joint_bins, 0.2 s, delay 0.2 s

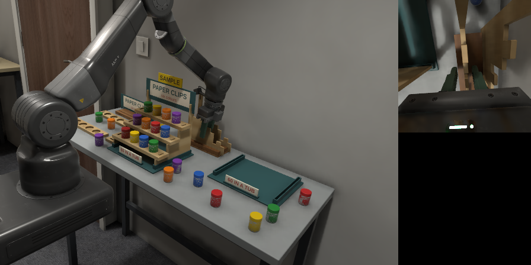R joints 3 53 70 12 56 -101, 646 -58 891, 3 17 -98, 100 2 4, 30. Torso joints 486. Base. Camera -256 -732 1358, 73 57 -38, 64 -76 9

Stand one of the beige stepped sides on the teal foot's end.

128 128 128 128 128 128 0 128 128 128 128
